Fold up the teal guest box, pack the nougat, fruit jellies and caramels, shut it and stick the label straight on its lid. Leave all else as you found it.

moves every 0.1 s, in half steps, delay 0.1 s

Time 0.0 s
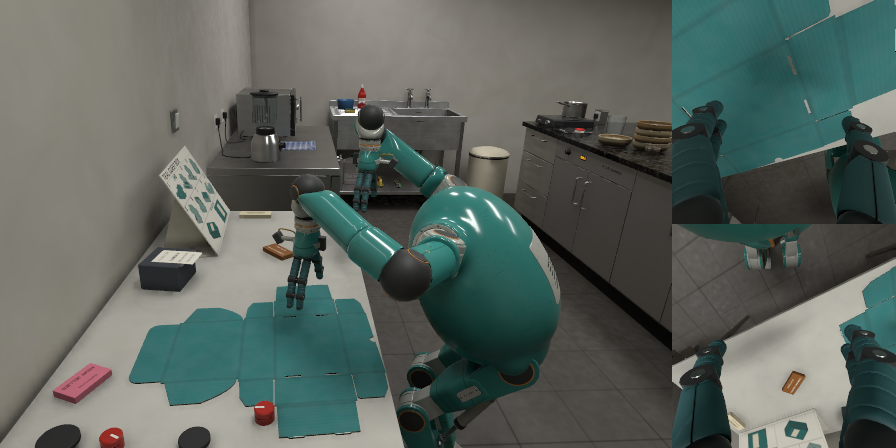C520 R525608579501600499466500406126t500425646i512574647m488574647e531572649 L486634497501600500534499594126t500575645i512426647m488426647e532598443

hold
R500496500e493506496 L500496500
R501486499e483514491 L500486500e494500500
R501474499e479510487 L500472500e490496498
R500462500e482498484 L500460500e492482500
R501450501501500501500e486488483 L500450500500500503500e493472501
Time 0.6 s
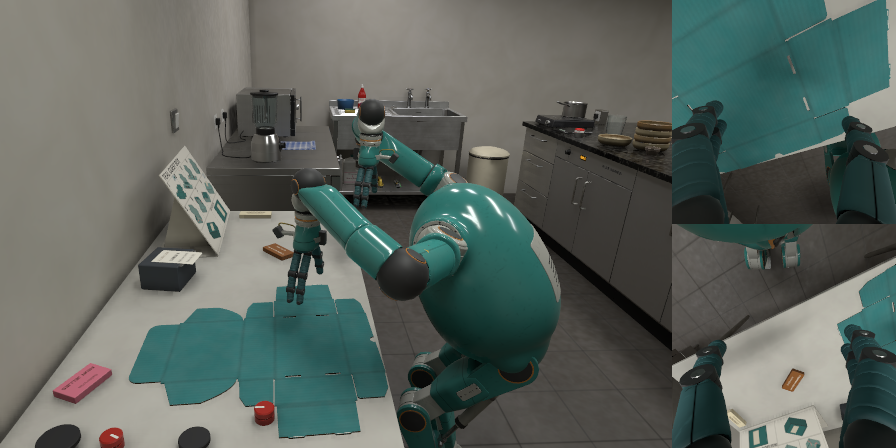C520 R525601579500600499466499406126t500425646i512574647m488574647e527573647 L486628497501600501534499594126t500575645i512426647m488426647e530596443

R503448500e492480483 L501446499e496466501
R501452499e499472487 L501450499e499460501
R500458500e504466496 L503458500e501460501
R501458501e510458499 L501458501e503458500
R503460500e511458500 L500460500e506456500
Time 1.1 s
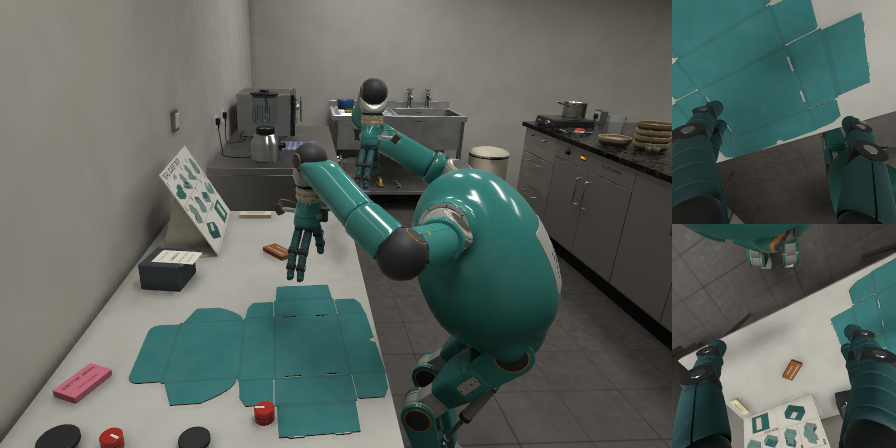C520 R525588579500600500467500406126t500425646i512574647m488574647e528565644 L487615497500600501534500594126t500575645i512426647m488426647e530586443

R501466499e510464499 L500464500501500501500e507458499
R501462499501500501500e513460499 L500462500e507454499
R501456499e516454499 L500456500e510446499
R501458499e517458500 L501458499e513440499
R501460501e520460500 L501458499e517436500
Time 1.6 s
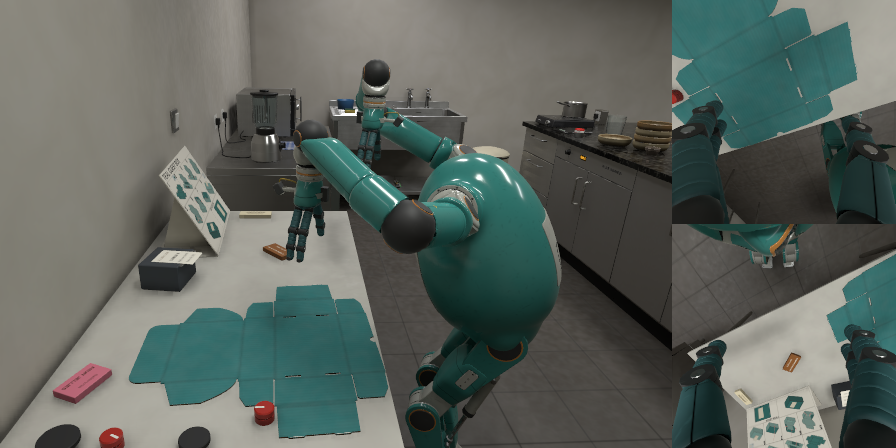C520 R526577579499600500467500406126t500425646i512574647m488574647e532553643 L487604497499600501534499594126t500575645i512426647m488426647e532572443

R500462500e520462500 L500462500e518434502
R499468501e521468499 L500468500e517436503
R499472501e524472499 L500470500e521430505
R496480501499500499500e524480499 L497480500499500499500e527414510
R491494503499500496500e516494502 L497496500e518432513
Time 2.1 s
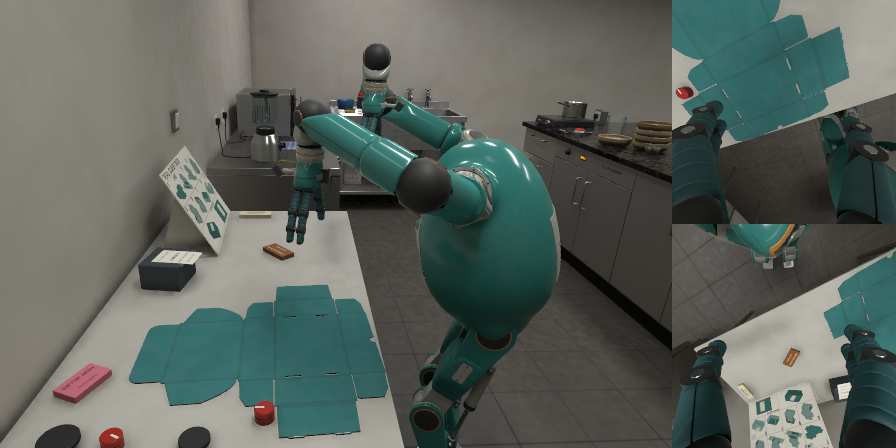C520 R526568579499600500467500406126t500425646i512574647m488574647e538544643 L487595497500600501534499594126t500575645i512426647m488426647e538551444

R493506504 L496506501499500499500e506472509
hold
L499498499
hold
hold
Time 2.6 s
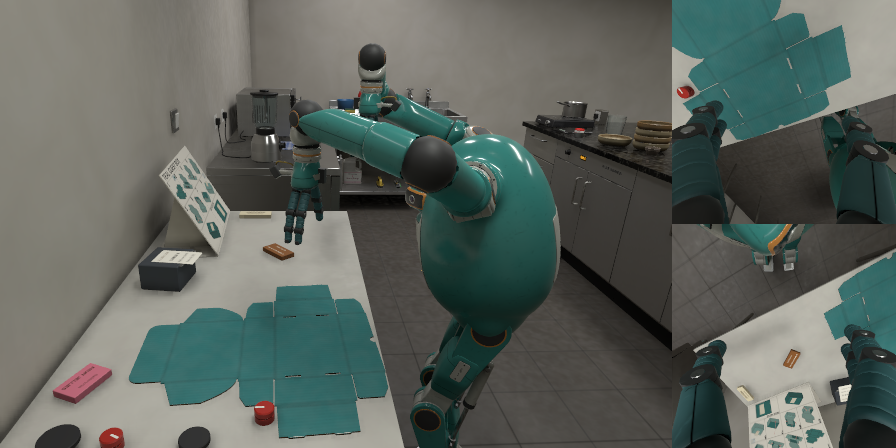C520 R524569579501600500467500406126t500425646i512574647m488574647e538545643 L486596497501600500534499594126t500575645i512426647m488426647e539548445

hold
hold
hold
hold
hold
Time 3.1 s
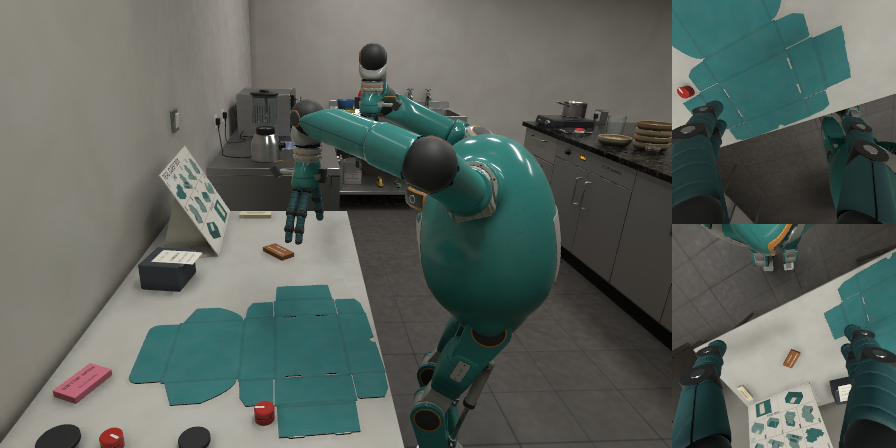C520 R525569579501600500467500406126t500425646i512574647m488574647e538545643 L486596497501600500534499594126t500575645i512426647m488426647e539548445

hold
B499501501
B498504503
B495509505
B492514508
B489518512
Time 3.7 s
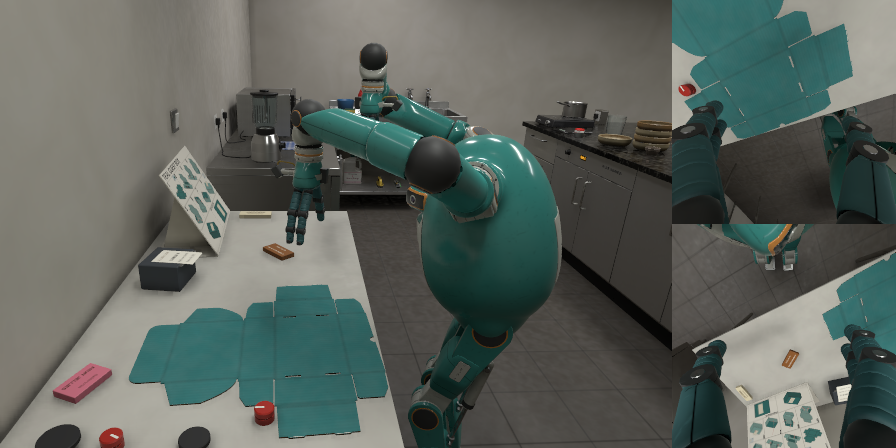C520 R525569576501600499468500405126t500425646i512574647m488574647e538545638 L487595493501600500533500594126t500575645i512426647m488426647e541548440

B487521514
B485525516
B483528518
B482531520
B480533522
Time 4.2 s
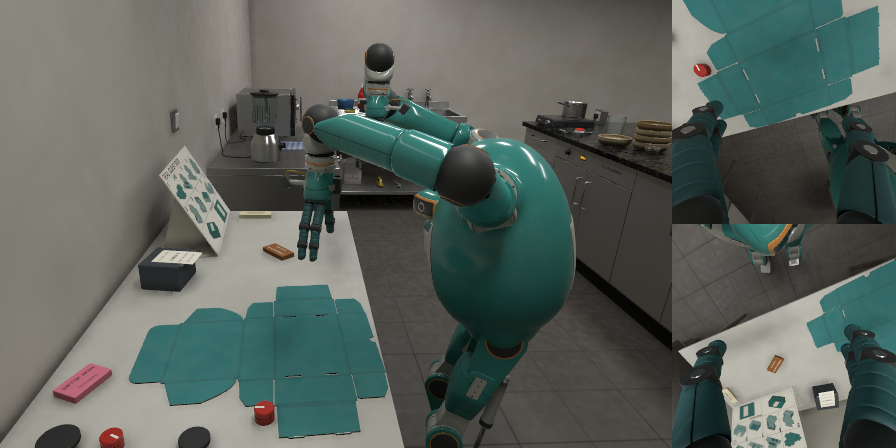C520 R528569556501600500474500404126t500425646i512574647m488574647e537545618 L495595471501600500527499596126t500575645i512426647m488426647e553548421

B479535523
B478536523
B478536524
B478536524
B479536523
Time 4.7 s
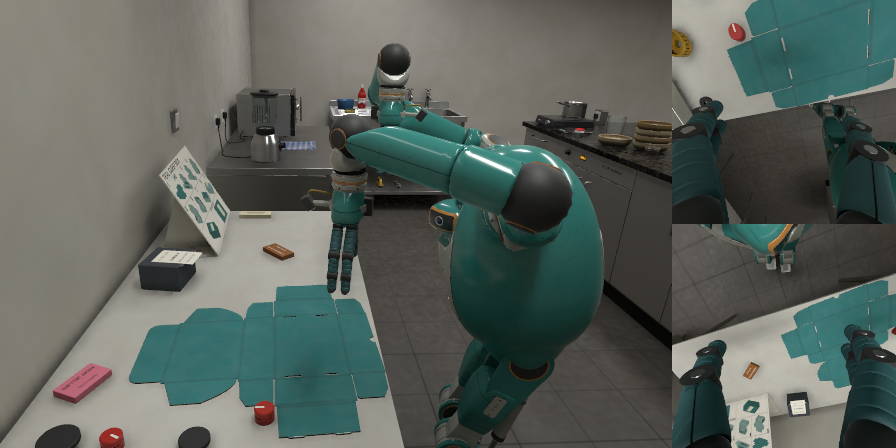C520 R534569527501600500482500402126t500425646i512574647m488574647e537545589 L509596439501600501518499598126t500575645i512426647m488426647e572548394

B479535522
B480533522
B481530521
B483527518
B485525516
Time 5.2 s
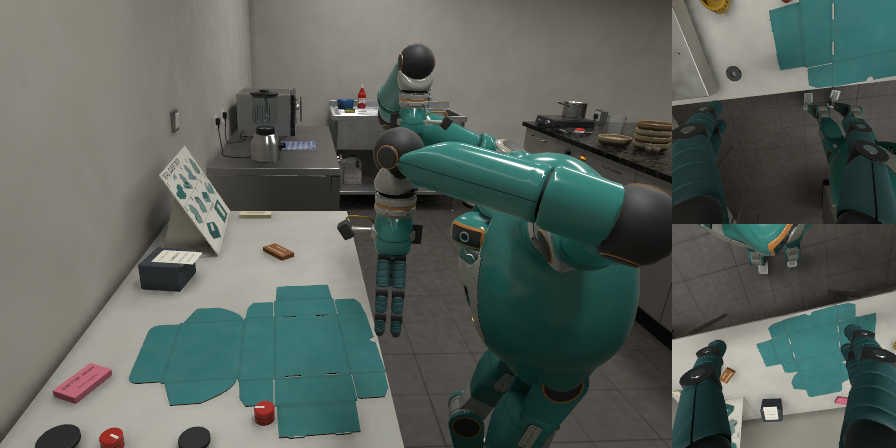C520 R542569501501600500491500400126t500425646i512574647m488574647e540545564 L525596411500600501510499599126t500575645i512426647m488426647e590548373

B488521514
B490517511
B492513508
B495509506
hold
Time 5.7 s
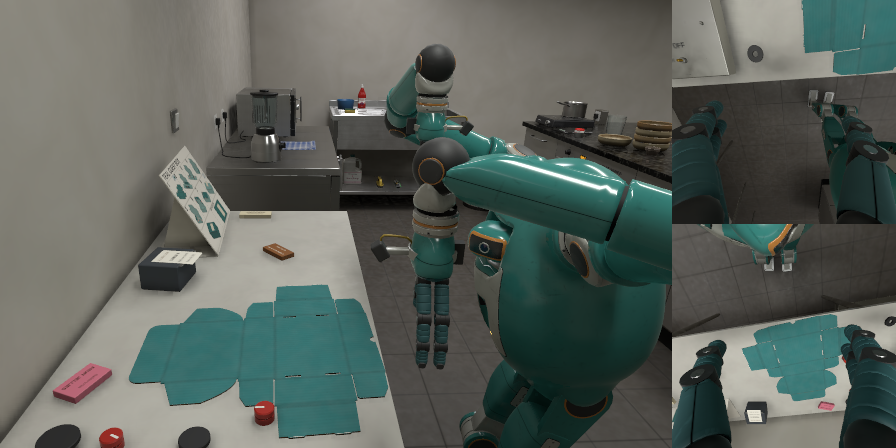C520 R548569487501600500495500400126t500425646i512574647m488574647e542545552 L534596397500600501506499600126t500575645i512426647m488426647e600548362

hold
hold
hold
hold
hold
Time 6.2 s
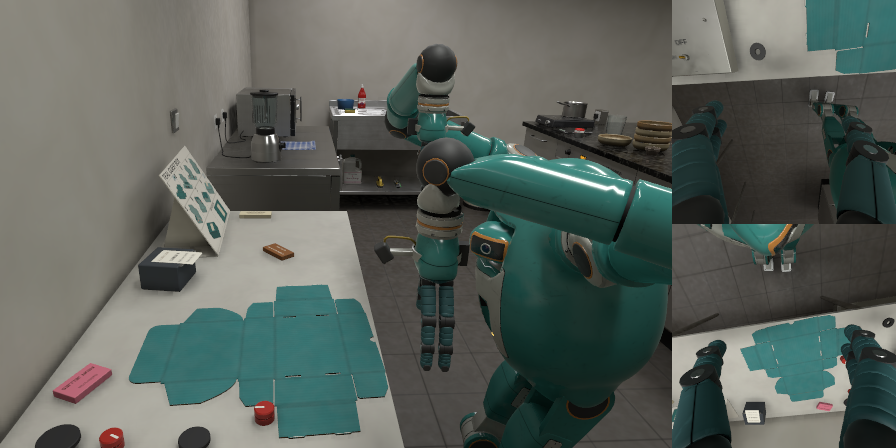C520 R547569487501600500495500400126t500425646i512574647m488574647e542545552 L534595397501600501505499600126t500575645i512426647m488426647e600548362

hold
hold
hold
L499500499500498500500
L497500494501494501500
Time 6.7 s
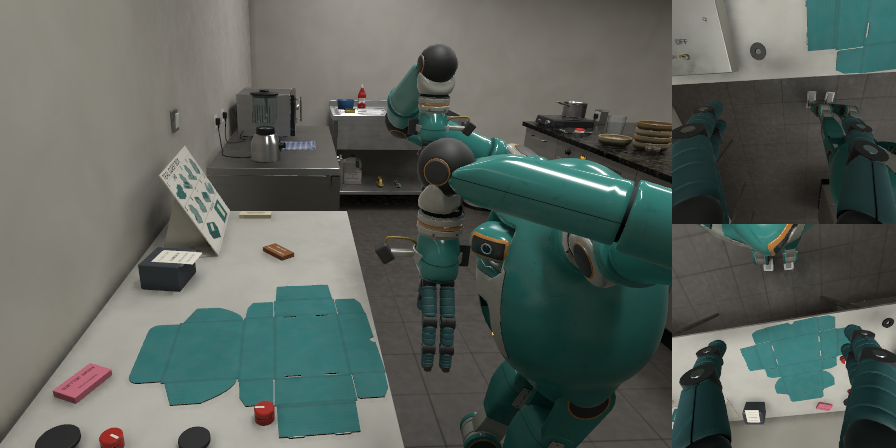C520 R548569487501600500495500400126t500425646i512574647m488574647e542545552 L535595396501600501505499600126t500575645i512426647m488426647e600548362

L494502491504490504500
L490502490507486504500
L486502486507480504500
L485504481508476506500
L482506479511472506500
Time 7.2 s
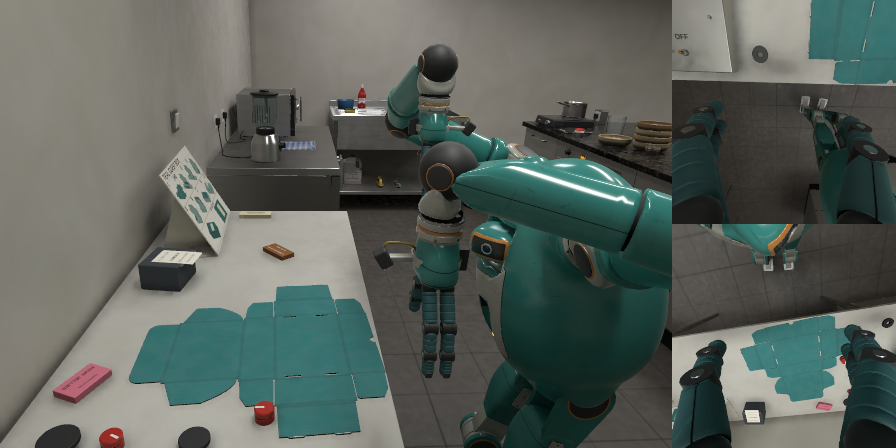C520 R548569487501600500495500400126t500425646i512574647m488574647e542545552 L532596394497600505492494599126t500575645i512426647m488426647e601552360

L476510478513470507500e503526486
L473512478515466507500e502534487
L469514480517464506500e499534487
L466520477518460504500e494538489
L462522481520460503500e492544489
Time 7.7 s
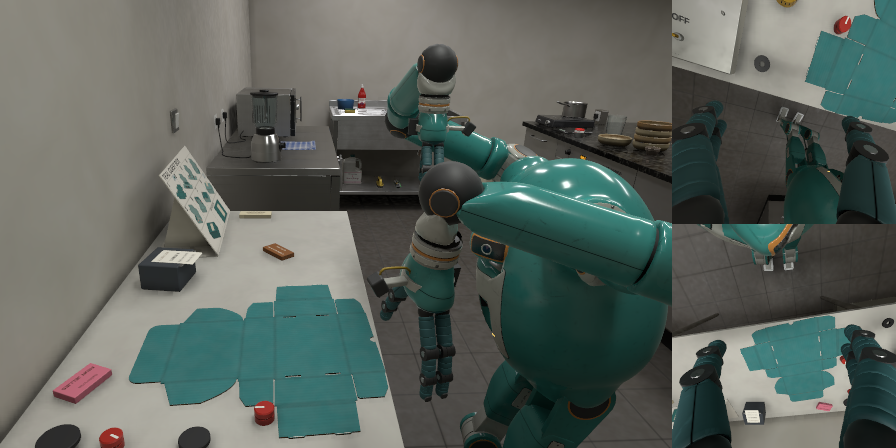C520 R548569487501600500495500400126t500425646i512574647m488574647e542544552 L524599388488598517462479590126t500575645i512426647m488426647e601560357

L458528488521460502500e485550490
L451530492523458500500e479548493
Re501498501 L446532499524458499500e473544498
L443536508523460497500
L439538518523462495500
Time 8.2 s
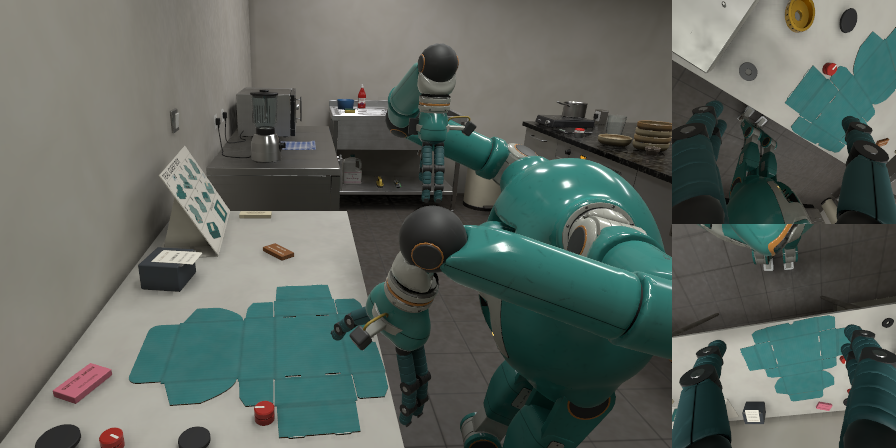C520 R548569487501600500495500400126t500425646i512574647m488574647e542544552 L511607387479593531431463562126t500575645i512426647m488426647e594573357

L435538527524464493500e452538511
L432536536523464492500e446530516
L429534544519466490500e440526522
L427528554516468490500e437520527
L430528563514470489500e433514532
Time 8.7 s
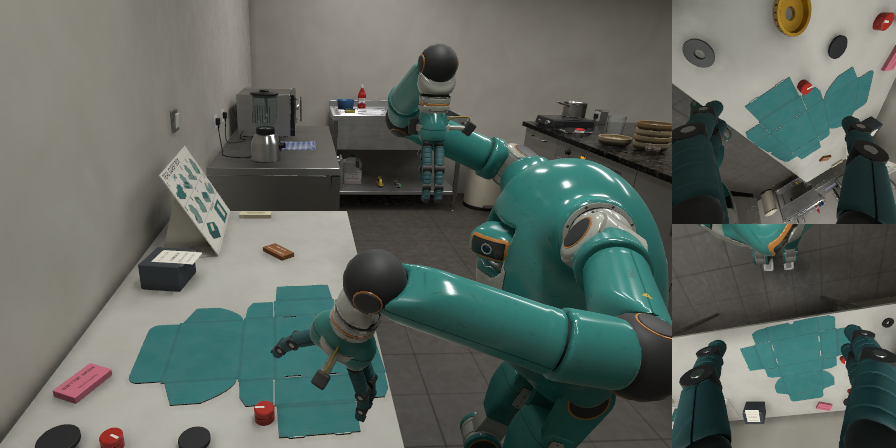C520 R548569487501600500495500400126t500425646i512574647m488574647e543544552 L492617397475587541412462527126t500575645i512426647m488426647e577582362

L431518567510472490500e434504536
L431514570507474490500e433498540
L435506571506476492500e434490544
L440506570500476492500e437486547
L443500561493474493500e440478550
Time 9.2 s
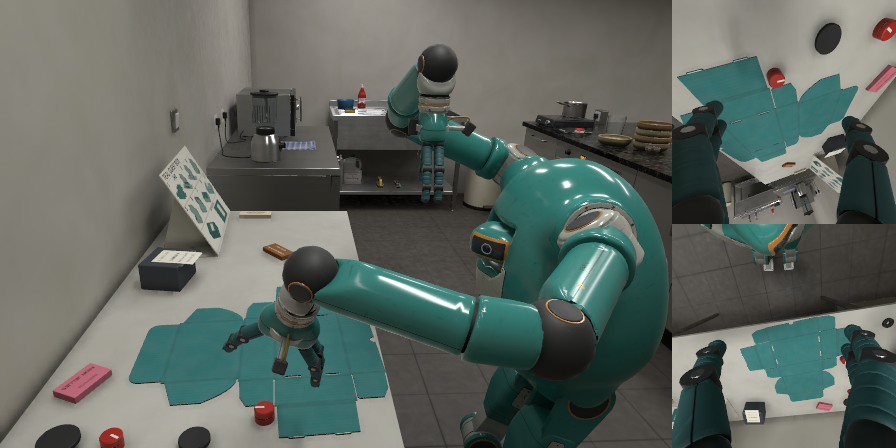C520 R548569487501600500495500400126t500425646i512574647m488574647e543544552 L474621416474587542404471501126t500575645i512426647m488426647e559580374

L447506552487474493500e443474553
L451502539482472493500e450470554
L456500529477470494500e453468557
L460494522475470500500e460466556
L462484518473472504500e465464553
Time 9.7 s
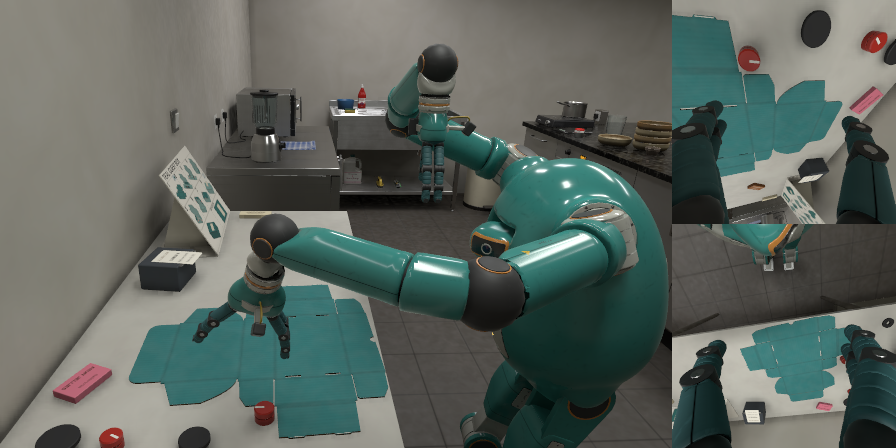C520 R548569487501600500495500400126t500425646i512574647m488574647e543544552 L460622427472594520405476480126t500575645i512426647m488426647e545572389

L466478511474474505500e471466551
L469476508476474507500e477470548
L472466505480476511500e482468542
L476468504483480511500e487472535
L480470503484484510500e488476531
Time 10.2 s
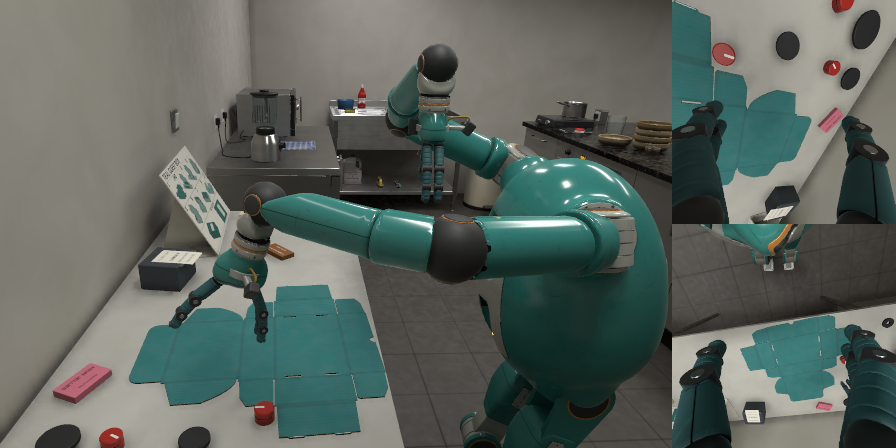C520 R548569487501600500495500400126t500425646i512574647m488574647e543544552 L451615429464593491414463464126t500575645i512426647m488426647e539563402

L484476501489488508500e491482525
L489478503491492508500e497484517
L494486500494494506500
L497498500
hold
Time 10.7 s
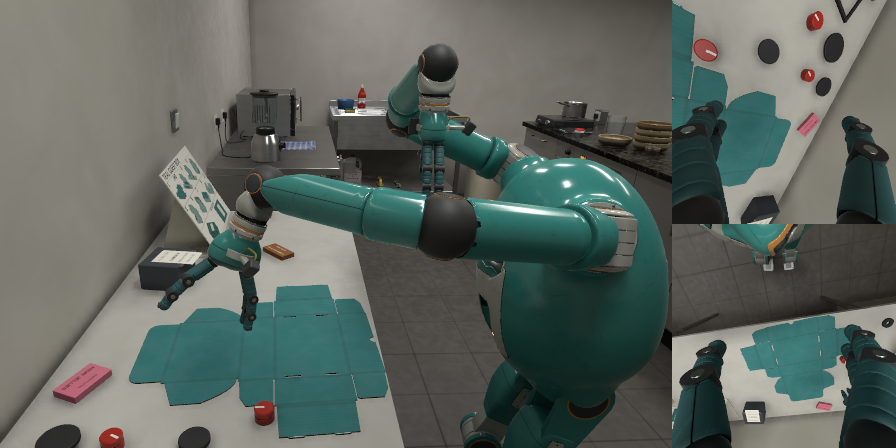C520 R548569487501600500495500400126t500425646i512574647m488574647e543544552 L447610429459589480420455460126t500575645i512426647m488426647e538560406

hold
hold
hold
R500500500500502500500
R496502499500506500500 L500500500
R492504497499512499500
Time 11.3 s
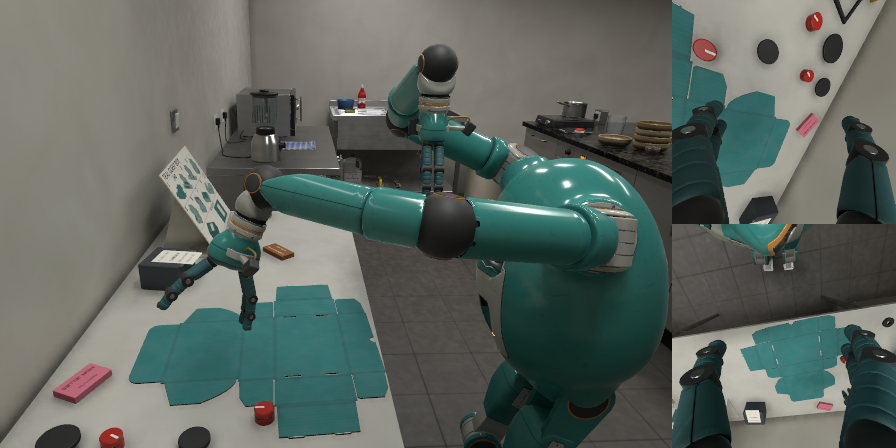C520 R547569487501600500493500400126t500425646i512574647m488574647e543544552 L447610429459589480420455460126t500575645i512426647m488426647e538560406

R490504496497520500500
R486506494497526500500
R483508494496530499500
R479510493496536499500
R473512493496544499500e494510503
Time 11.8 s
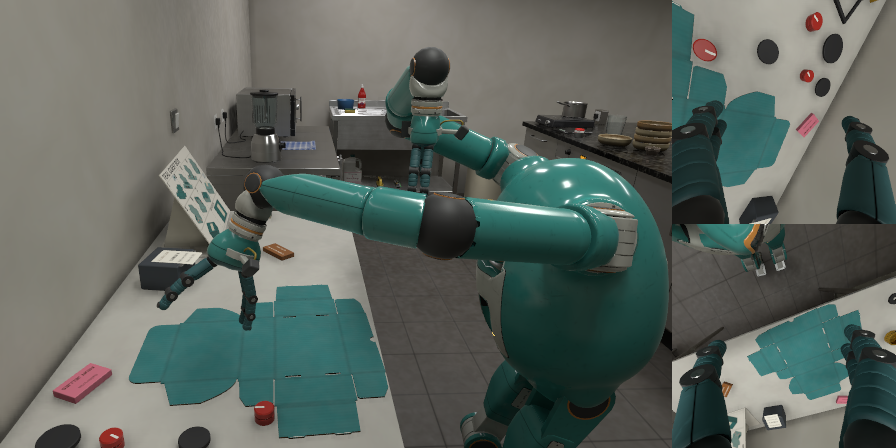C520 R543571485502600496468497405126t500425646i512574647m488574647e542545553 L447610429459589480420455460126t500575645i512426647m488426647e538560406

R470514493494550497500
R468516492494554497500
R462514492494558497500
R458518494494562497500
R455520497494568497500
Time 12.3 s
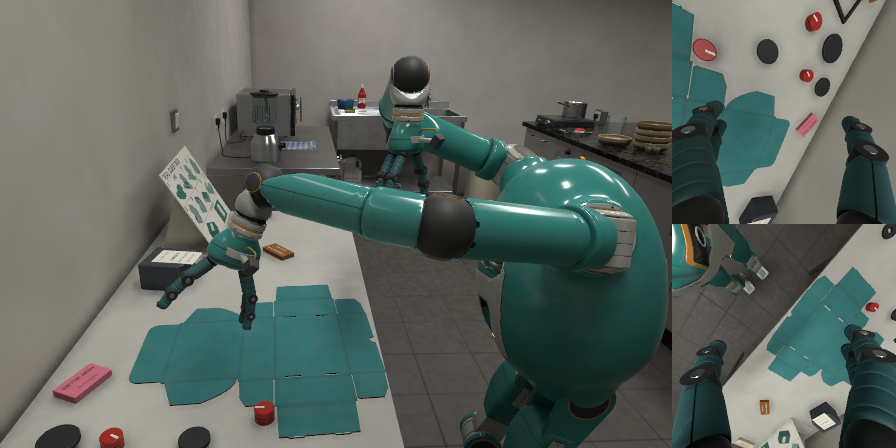C520 R533575483501600491424495436126t500425646i512574647m488574647e541547555 L447609429459589480420455460126t500575645i512426647m488426647e537560406

R451522498493572496500
R445522498493576496500
R445524501493578496500
R441526505490582496500
R438528508490582496500
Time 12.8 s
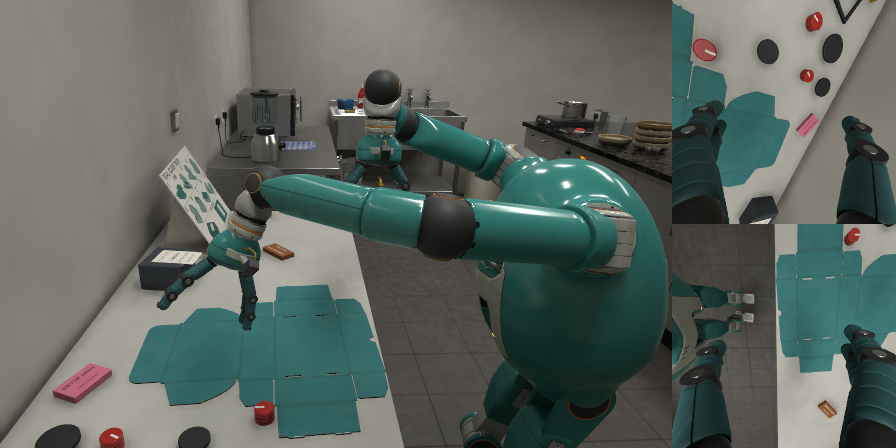C520 R518581482497599484400498504126t500425646i512574647m488574647e540550557 L447609429459589480420455460126t500575645i512426647m488426647e537560406

R435528510490584496500
R433528515490586496500
R432530519490586496500
R432530522489586494500
R432528527487586496500e500506514
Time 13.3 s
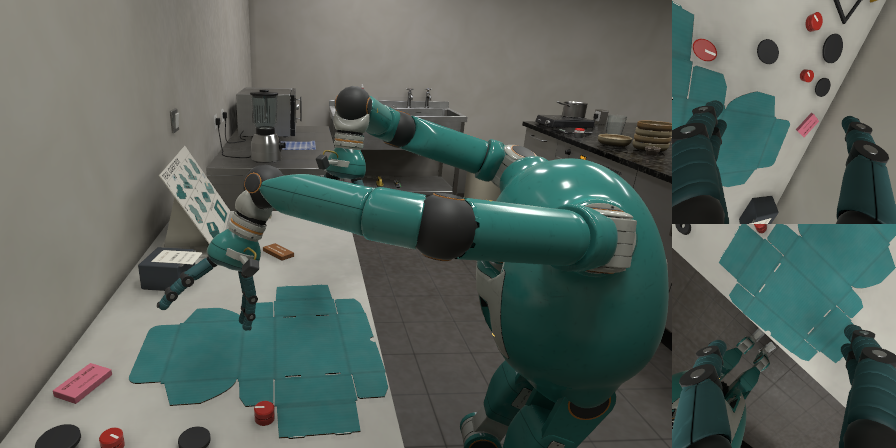C520 R499589487489597481435507575126t500425646i512574647m488574647e539553560 L447610429459589480420455460126t500575645i512426647m488426647e537560406

R430530532486586497500e501504516
R433528534486584497500
R434530539486582497500
R436528540486580500500
R440526542486576500500
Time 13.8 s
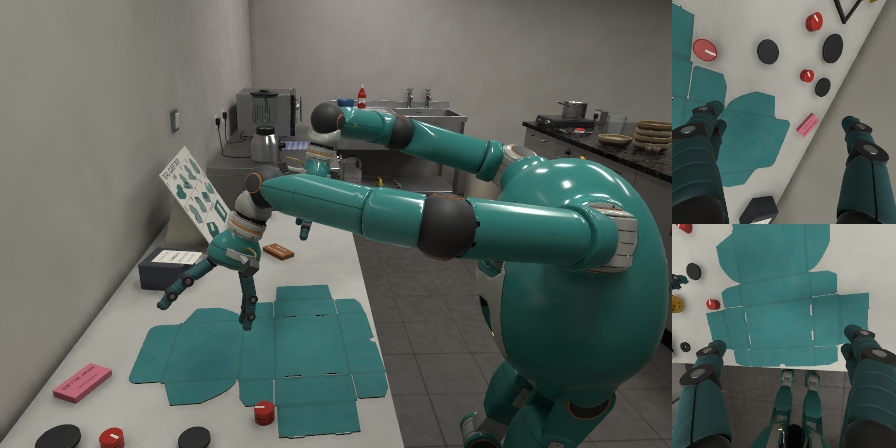C520 R480597497477596482508521598126t500425646i512574647m488574647e539556564 L447610429459589480420455460126t500575645i512426647m488426647e537560406

R443526544484572501500e501504513
R446524545484570501500e501502513
R448520545484566501500e500506511
R453522543486562503500e500510511
R457516545486558505500e501506513
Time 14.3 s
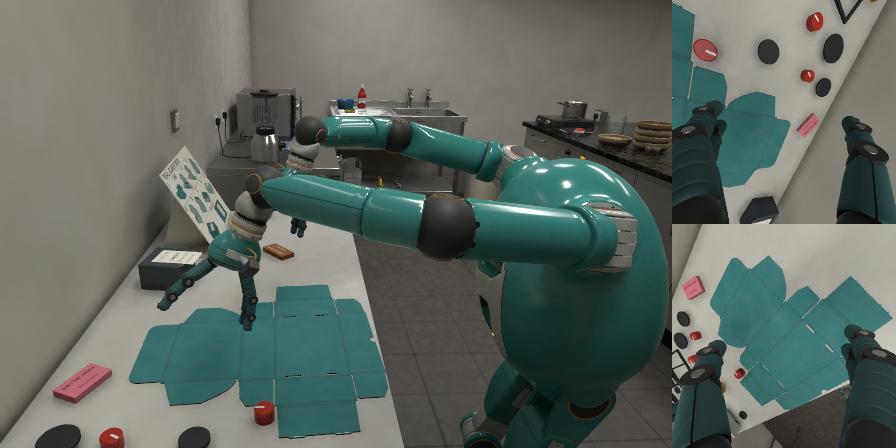C520 R465604509466593486564533569126t500425646i512574647m488574647e539558567 L447610429459589480420455460126t500575645i512426647m488426647e537561406

R461516543486554505500e501506510
R464516541487548504500e500506508
R470514535489542503500e498506507
R474512534489538503500e500506508
R477508531490532504500e501502507
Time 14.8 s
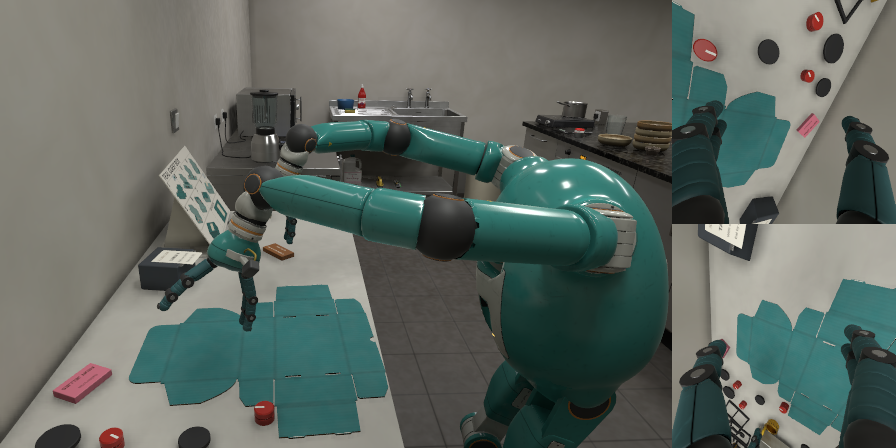C520 R456608520459591492586542530126t500425646i512574647m488574647e539560569 L447610429459589480420455460126t500575645i512426647m488426647e537561406

R481506527493526504500
R486508520494522503500
R488506514494516503500
R493504510496510501500
R497500506499506501500
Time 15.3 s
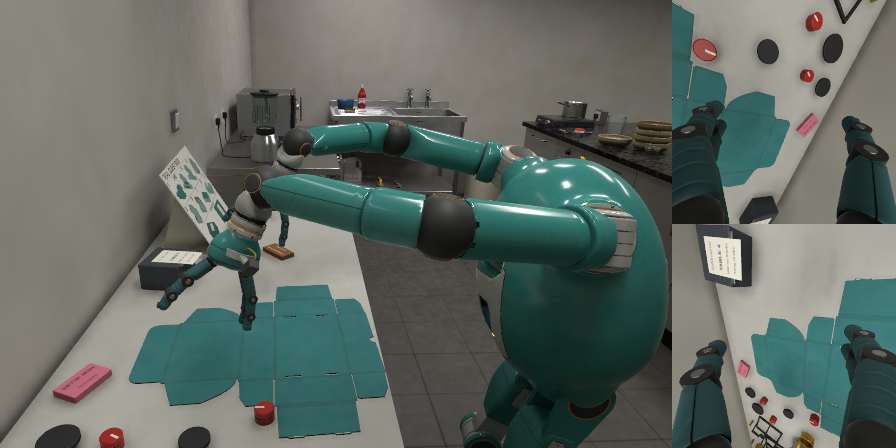C520 R452610525455589494589545511126t500425646i512574647m488574647e539561570 L447610429459589480420455460126t500575645i512426647m488426647e537560406

hold
R500500500
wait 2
R500536500t500506500i500494500m500494500 L500536500t500494500i500506500m500506500
R500570500t500512500i500488500m500488500 L500570500t500488500i500512500m500512500
R499588499 L500588500t500488500i500512500m500512500
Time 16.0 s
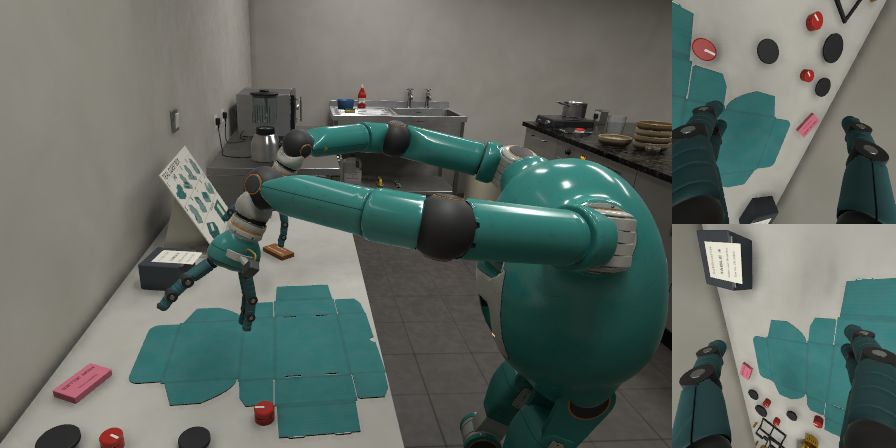C520 R452615526455589495589545510125t500428646i512570647m488570647e539564571 L447615429459589480420455460126t500572646i512429647m488429647e537564405

R497580500t500510499i500490499m500490499 L499580501t500490500i500511500m500511500
R500582500500498500500t500507500i500489500m500489500 L501580501t500493500i500511500m500511500
R501578501t500506500i500489500m500489500 L501576501t500495500i500511500m500511500
R500548500t500505500i500488500m500488500 L500548500t500495500i500511500m500511500
Rt500506500i500489500m500489500 Lt500494500i500511500m500511500
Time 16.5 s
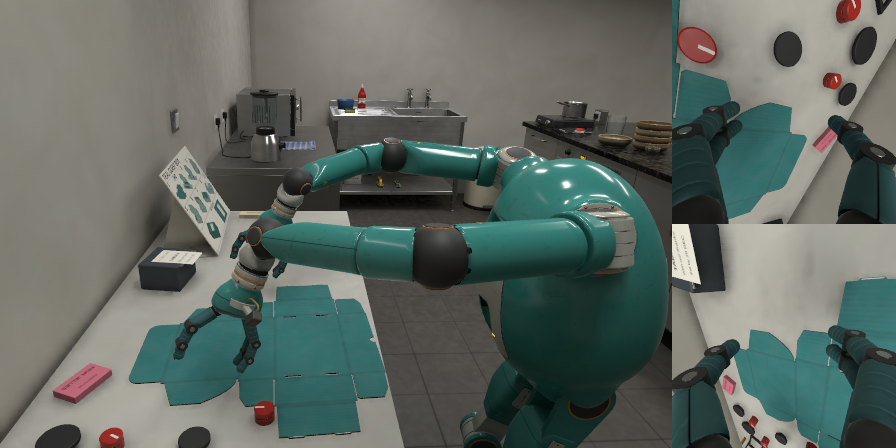C520 R452637526455589495589545511093t500442646i512553647m488553647e538574571 L447637429460589480420455460094t500558646i512447647m488447647e536573405

Rt500507500i500495500m500495500 Lt500493500i500510500m500510500
Rt500508500i500495500m500495500 Lt500492500i500504500m500504500
Rt500509500 Lt500491500i500504500m500504500
R500502500t500501500i500497500m500497500 Lt500491500
Rt500510500i500489499m500489499 Lt500499500i500504500m500504500
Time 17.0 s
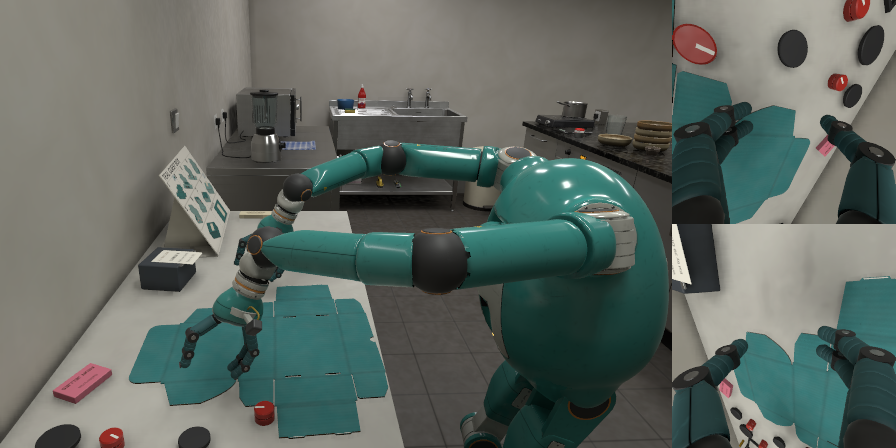C520 R452637526455589494589545511074t500453646i512544647m488544647e538574571 L447637429459589480420455460073t500547646i512457647m488457647e536573405

Rt500502500i500499500m500499500 Lt500491499i500512499m500512499
Ri500499500m500499500 Lt500498500i500501500m500501500
R499508501t500499499i500505500m500505500 L499512499i500498500m500498500
R491530506 L494544494t500501500
R487552507 L492572491499498499500
